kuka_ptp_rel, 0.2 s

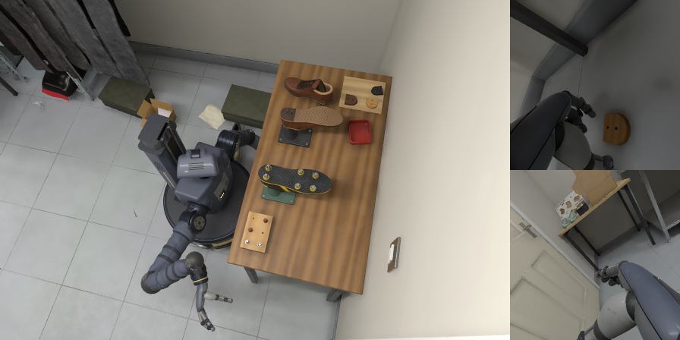R joints 36 103 16 115 -126 98 -47, 394 -559 794, 94 -19 -29, -22 -97 -6, 96, tips 15 -12 123, 21 106 124, 4 106 125, -13 107 122, -28 104 102. L joints -2 35 -15 96 -7 -78 57, 432 436 53, -19 22 -96, -76 -65 0, 44, tips 15 -6 125, 15 -86 125, 6 -43 74, -10 -41 66, -21 -39 59. Torso joints 61. Base. Camera 646 -564 2378, -20 35 -92, 93 36 -7

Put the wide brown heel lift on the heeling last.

R: PTP_REL {A1 0.14, A2 -0.18, A3 -0.11, A4 0.12, A5 -0.14, A6 0.10, A7 -0.03}
L: PTP_REL {A1 -3.39, A2 6.11, A3 -1.20, A4 1.11, A5 6.20, A6 12.40, A7 -5.89}
L: GRIP(43.1)
L: SET_index({index_x 0.0, index_y -2.3, index_z 0.0})
L: SET_little({little_x -0.1, little_y 0.1, little_z 1.2})
